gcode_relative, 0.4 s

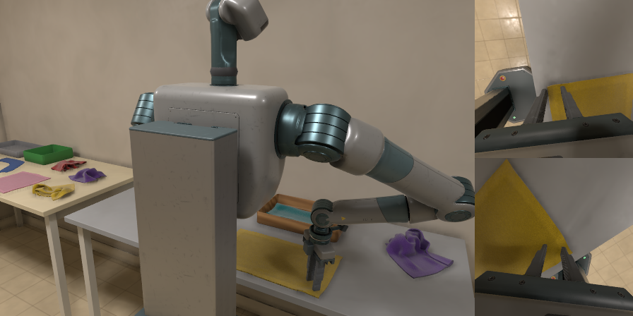R 302 -191 827, 6 7 -100, -74 -66 -9, 36. L 289 201 828, 16 0 -99, 99 0 16, 36. Base. Camera -666 -417 1532, 85 45 -28, 47 -88 1

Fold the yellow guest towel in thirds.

T1 G91 G1 X-0.4 Y0.0 Z31.2 A-0.7 B0.7 C0.0 S36.1
T2 G91 G1 X4.0 Y0.8 Z31.3 A-0.2 B2.9 C0.0 S35.6
